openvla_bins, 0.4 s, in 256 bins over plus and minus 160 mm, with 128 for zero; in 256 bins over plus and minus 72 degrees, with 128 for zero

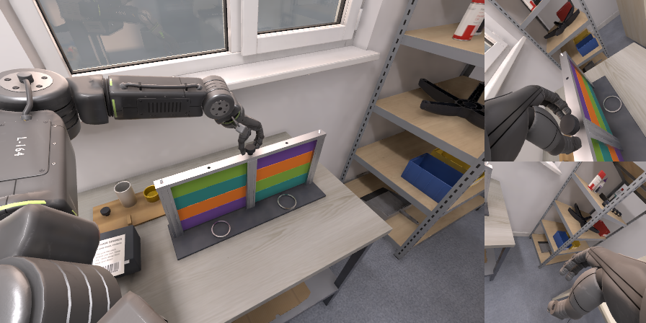R 529 141 257, 0 75 66, 48 -58 66, 40, tips 13 12 105, 20 66 105, 5 65 105, -8 34 55, -18 33 50. L 21 -38 654, -1 76 66, -73 44 -52, 34, tips 12 -16 105, 20 -63 105, 6 -63 106, -8 -34 51, -18 -34 46. Base. Head 34 41. Camera 668, 0 -75 -66

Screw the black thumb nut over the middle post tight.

128 128 128 128 128 128 129 128 128 128 128 128 128 128 128 128 128 128 128 128 128 128 128 128 128 127 66 73 102 128 127 127 128 129 128 128 128 128 128 128 130 128 128 128 128 128 128 128 128
